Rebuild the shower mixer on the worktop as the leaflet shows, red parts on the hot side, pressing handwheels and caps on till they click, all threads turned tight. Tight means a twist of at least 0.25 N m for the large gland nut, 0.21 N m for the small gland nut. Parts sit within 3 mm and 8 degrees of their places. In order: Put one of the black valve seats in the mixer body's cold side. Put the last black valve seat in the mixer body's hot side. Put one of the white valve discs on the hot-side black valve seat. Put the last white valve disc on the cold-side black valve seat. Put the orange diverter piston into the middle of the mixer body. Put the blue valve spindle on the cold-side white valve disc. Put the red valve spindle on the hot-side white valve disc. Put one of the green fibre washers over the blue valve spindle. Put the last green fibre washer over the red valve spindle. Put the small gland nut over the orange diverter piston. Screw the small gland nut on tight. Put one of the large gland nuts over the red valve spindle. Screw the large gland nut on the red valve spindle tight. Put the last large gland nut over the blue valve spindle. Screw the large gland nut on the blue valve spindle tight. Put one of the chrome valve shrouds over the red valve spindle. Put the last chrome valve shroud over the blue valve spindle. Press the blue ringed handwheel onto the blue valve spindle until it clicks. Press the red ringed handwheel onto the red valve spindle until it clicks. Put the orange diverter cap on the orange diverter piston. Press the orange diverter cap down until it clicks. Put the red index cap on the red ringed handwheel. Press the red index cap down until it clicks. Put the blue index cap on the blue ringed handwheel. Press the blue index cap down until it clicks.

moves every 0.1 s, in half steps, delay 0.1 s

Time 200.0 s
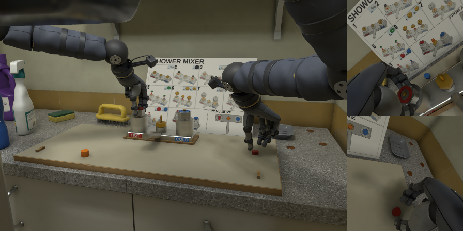C515 R560568440500600501583499556032t515523625i523570625m506570625r490540566l479539560e569508351 L473554484501600502470502405033t515478624i524430625m505430624r490457556l478459551e392487432

hold
hold
L495520498t503473492i498512497m500512497
L495504498t501490498i499504499m500504499
L497498499t500501500i500499500m500499500
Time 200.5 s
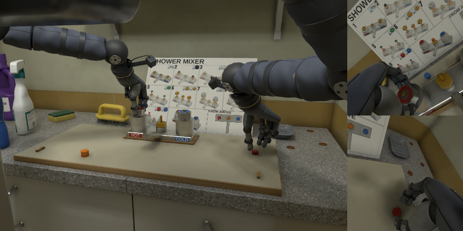C515 R560568440500600501583499556032t515523625i523570625m506570625r490540566l479539560e568508351 L473554484500600501470501405033t515478624i524430625m505430624r490457556l478459551e392486433

L497494499t500502500i500499500m500499500
Lt500503500i500498500m500498500
L499492498t500504500i500497500m500497500
L500482500t500509500i500490500m501490500r500500503l500500503
L500468500t500507500i499490500m501488500r500501504l500501503
